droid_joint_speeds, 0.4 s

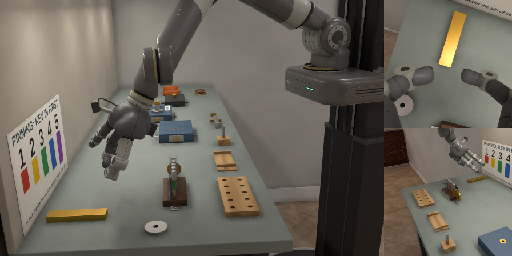R joints 1 57 34 81 119 -44 -10, 797 217 124, 49 -4 -87, 1 -100 4, 36, tips 0 -31 158, 30 124 158, 0 28 160, -30 124 157. Torso joints 865. Base. Camera 849 1132 504, -27 -92 -30, -96 29 -3

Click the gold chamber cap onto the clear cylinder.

[-0.24, 0.60, -0.08, -1.00, 0.37, -0.46, 0.05, 0.77, 0.000, 0.000, 0.000, 0.000, 0.000, 0.000, 0.000, 0.000, 0.000, 0.000, 0.000, 0.000, 0.000, 0.000, 0.000, 0.000]
